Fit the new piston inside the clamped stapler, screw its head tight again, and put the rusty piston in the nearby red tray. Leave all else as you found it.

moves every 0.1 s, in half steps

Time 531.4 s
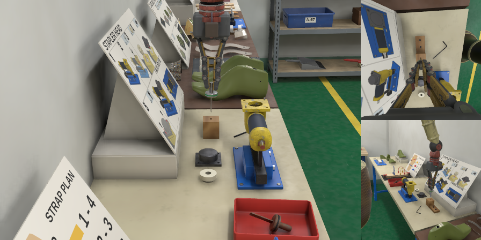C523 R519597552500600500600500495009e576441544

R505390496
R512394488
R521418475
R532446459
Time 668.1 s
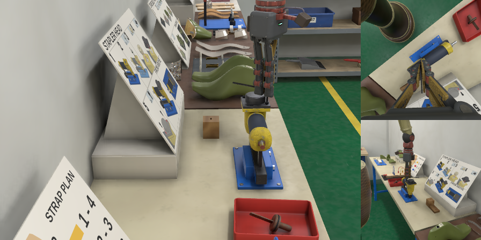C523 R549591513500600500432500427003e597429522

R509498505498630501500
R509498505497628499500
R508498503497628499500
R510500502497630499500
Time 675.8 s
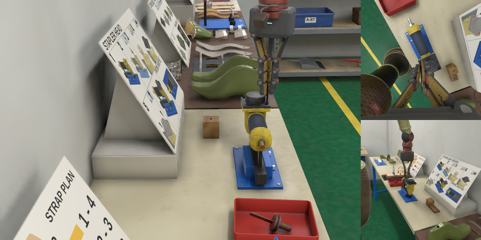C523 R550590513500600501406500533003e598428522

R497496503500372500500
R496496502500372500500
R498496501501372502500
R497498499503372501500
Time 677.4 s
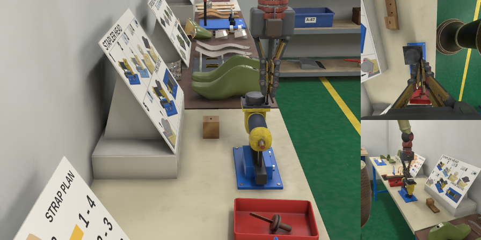C523 R550590511500600500600500506003e598428521

R508496503501370502500
R509498505503370501500
R506496504503380501500
R503496503500422500500
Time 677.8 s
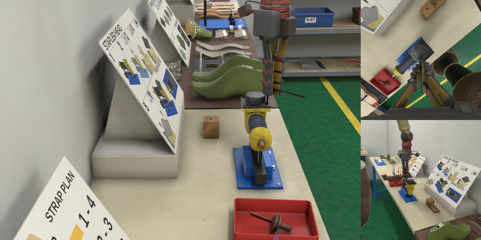C523 R551590511500600500561500579003e598428521

R502496504500466500500
hold
hold
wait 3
R502498499
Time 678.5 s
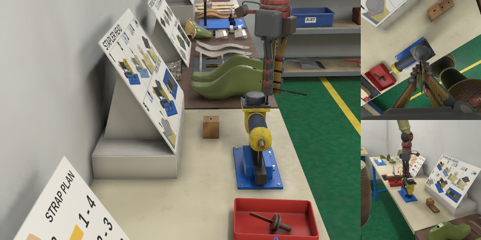C523 R551590512500600500556500583003e598428521

hold
hold
hold
R502500504
R502504504
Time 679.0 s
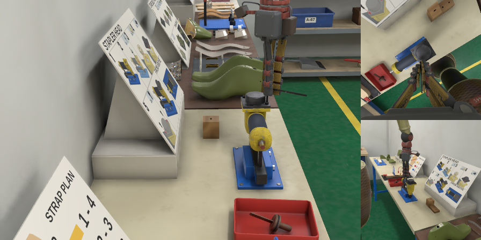C523 R551590511500600500556500583003e598428521

R503504503
hold
hold
hold
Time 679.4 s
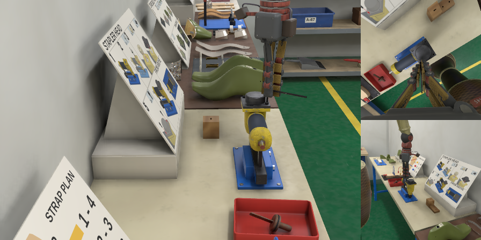C523 R551591511500600500556500583003e598429521

hold
R501498502498548501500
R498498501498598501500
R497498499497626499500
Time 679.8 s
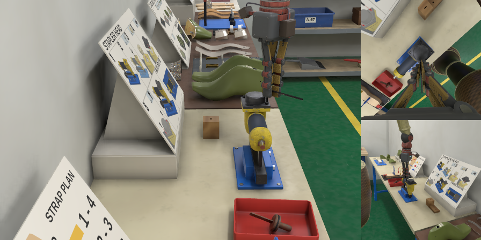C523 R551591511500600499579501562003e597429521

R496498500499628498500
R496498502498628501500
R497498503498630501500
R498498505498630501500
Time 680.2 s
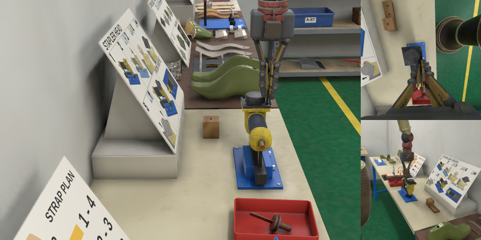C523 R549591511500600500598500479003e597429520

R496498506497628499500
R499498507498628501500
R499498507500628500500
R501498508500628500500
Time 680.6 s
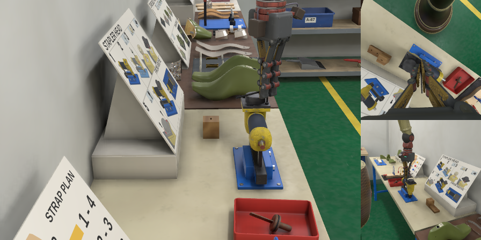C523 R549591512500600500545500411003e596429521

R501498508498628501500
R504498509498630501500
R504498509498630501500
R505498506499628498500
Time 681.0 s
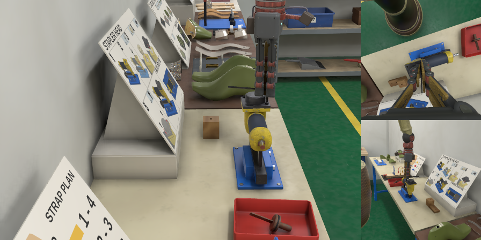C523 R549591513500600500459500409003e596429521

R505498506500628500500
R507498506498628501500
R509498505498630501500
R508498503498630501500
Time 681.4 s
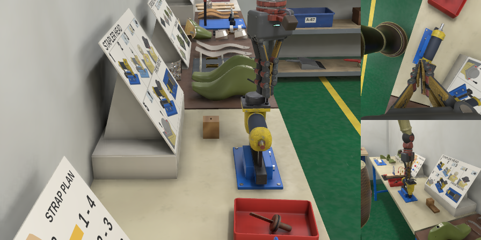C523 R549591513500600500404500474003e597429522

R508498503499628498500
R507498501497628499500
R506498499498628501500
R506498499500630500500
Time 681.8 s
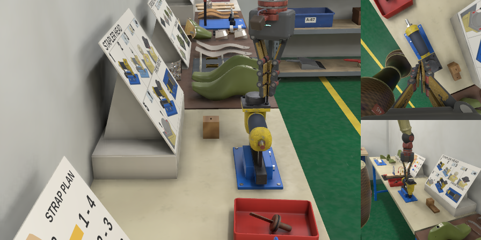C523 R551591513500600500418501558003e597429522

R505498498500620500500
R504494498498580501500
R503488501498526501500
R502488504500458500500
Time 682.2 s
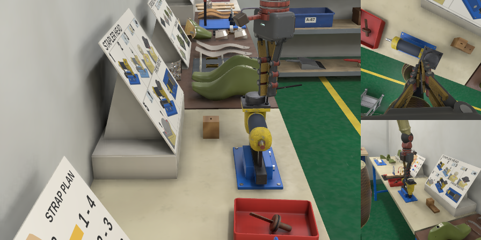C523 R551591513500600500462500592003e598429522

R500490504502406499500
R498496505502376499500
R495496504500372500500
R498498505500372500500
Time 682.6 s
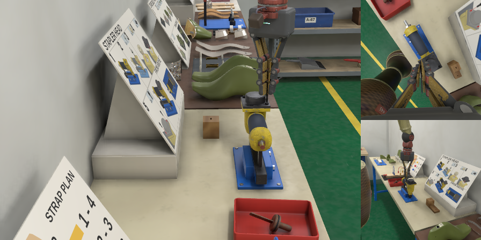C523 R550590513501600500410501543003e598428522

R499498503501372502500
R499498503503372501500
R498496501503372501500
R497496499502372499500
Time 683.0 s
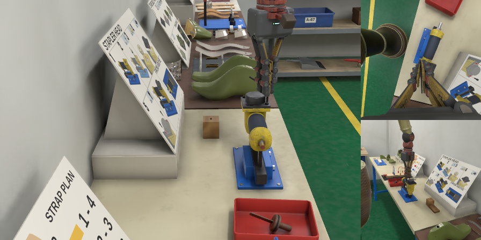C523 R549590513500600501409500458003e598429522

R497496499502370499500
R498498496502370499500
R498498496501370502500
R500496496501372502500
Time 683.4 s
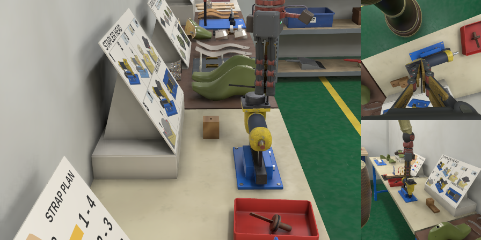C523 R548590512500600501476501403003e597429521

R503496497501372502500
R505496498502372499500
R505496498502370499500
R505496498503370501500
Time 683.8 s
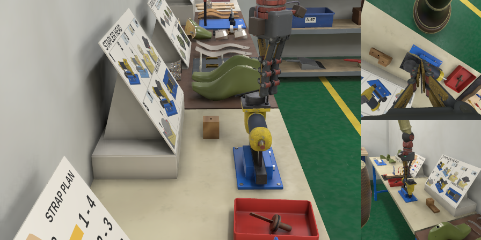C523 R549590511500600500560500420003e597429521

R505498498501372502500
R509498500501372502500
R507496501502372499500
R508496503503370501500
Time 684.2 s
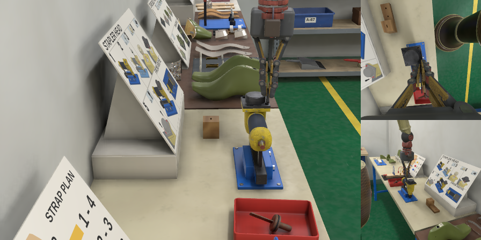C523 R550590511500600500600500496003e598428521

R506496504503370501500
R509498505502372499500
R506496504502380499500
R503496503500420500500
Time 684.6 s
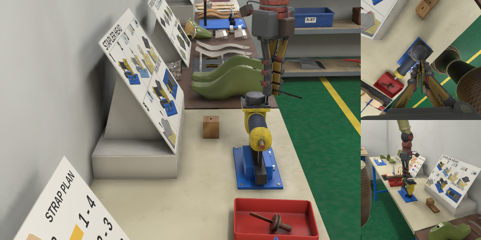C523 R551590511500600500568500574003e598428521

R503496503
hold
R503498503500500500500
hold
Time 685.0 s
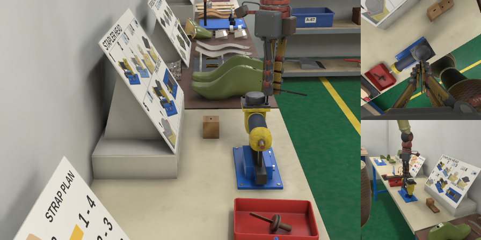C523 R551590512500600500556500583003e598428521

R501500502
R501504502
R503506501
hold
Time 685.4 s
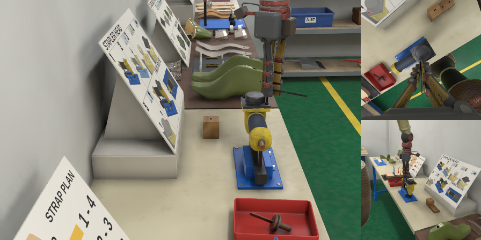C523 R551591511500600500556500583003e598429521

hold
hold
R500498500498544501500
R499496498498590501500
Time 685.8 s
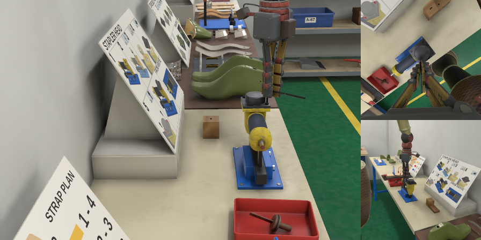C523 R551591511500600499570500571003e597429521

R497496499498616501500
R497496499498618501500
R496498502498620501500
R496498502498620501500
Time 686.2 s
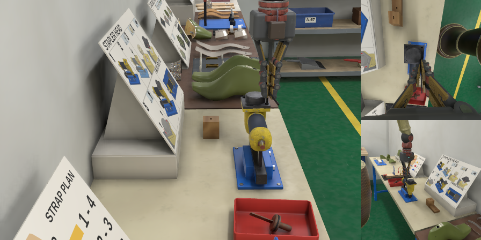C523 R550591511500600500600500498003e597429520

R497498503498620501500
R497498503498618501500
R498498505498618501500
R499498507498620501500
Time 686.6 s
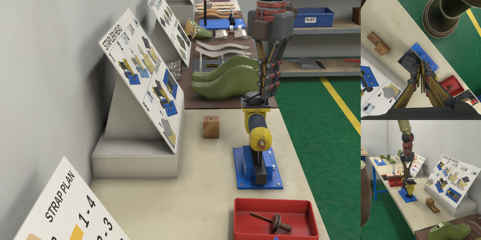C523 R549591511500600500567500426003e597429520

R499498507498620501500
R501498508498618501500
R501498508498618501500
R503498507498620501500
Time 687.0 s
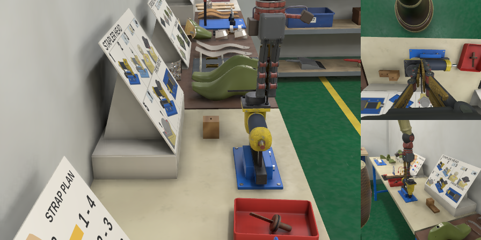C523 R548591512500600500491500400003e596429521

R503498507497620499500
R505498506497618499500
R507498506498618501500
R507498506500618500500
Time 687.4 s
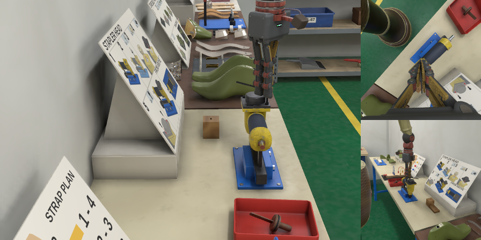C523 R549592513500600500421500438003e597429522

R508498503500620500500
R508498503497620499500
R508498503497620499500
R507498501497618499500
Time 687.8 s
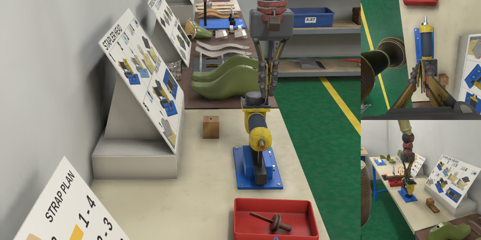C523 R550592513501600500401501516003e597429522

R506498499500618500500
R506496499500610500500
R504492500498574501500
R503488501498524501500
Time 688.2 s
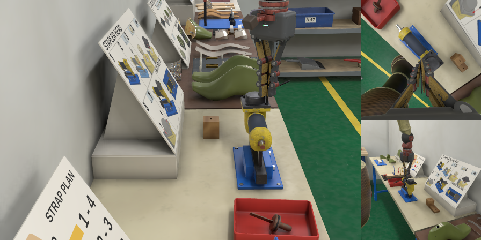C523 R551591513500600500429500571003e597429522

R502488504500458500500
R500492504500408500500
R497496503502380499500
R495496502503374501500
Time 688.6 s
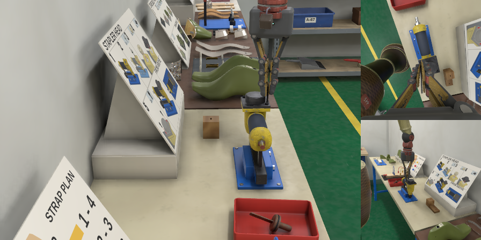C523 R550590513501600500401501516003e598428522

R496496502503374501500
R498498501500374500500
R500498500500374500500
R497496499502374499500
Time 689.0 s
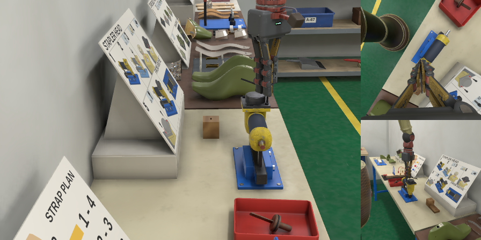C523 R549590513500600500424500435003e597429522

R499496498503374501500
R498496496503380501500
R501498497500420500500
R501496502500466500500
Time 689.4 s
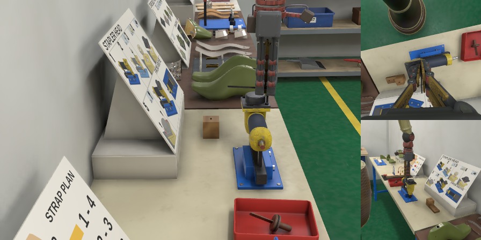C523 R549590512500600500481501402003e597429521

hold
hold
R503498501
hold
